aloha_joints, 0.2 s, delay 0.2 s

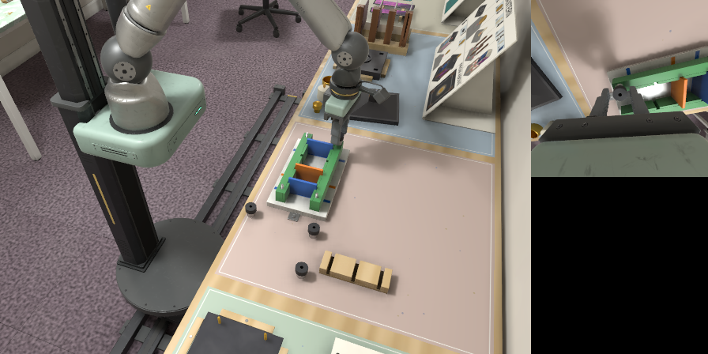R joints -26 35 -23 104 19 45 4, 547 78 76, 0 0 -100, -18 -98 0, 36. Torso joints 534. Camera 661 -758 754, -25 66 -71, 94 33 -2
[-0.461, 0.605, -0.406, 1.809, 0.325, 0.791, 0.069, 0.33, 0.534]

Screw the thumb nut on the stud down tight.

[-0.311, 0.580, -0.207, 1.806, 0.165, 0.773, -0.687, 0.33, 0.534]
